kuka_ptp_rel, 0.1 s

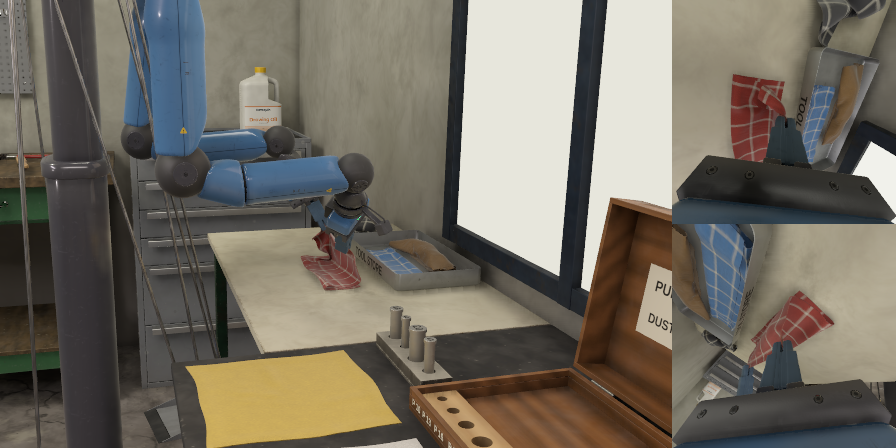R joints -1 -7 101 37 -87 -136, 409 -77 893, 9 60 -79, -66 -56 -50, 2. L joints -21 -17 113 -8 -69 -73, 421 119 895, 48 -4 -88, 87 -7 48, 2. Torso joints 786. Base. Camera -31 -1522 1289, 27 93 -23, 96 -28 1

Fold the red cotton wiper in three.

R: GRIP(0.0)
L: PTP_REL {A1 0.75, A2 0.05, A3 0.17, A4 0.65, A5 -0.40, A6 -0.81}
L: GRIP(5.5)
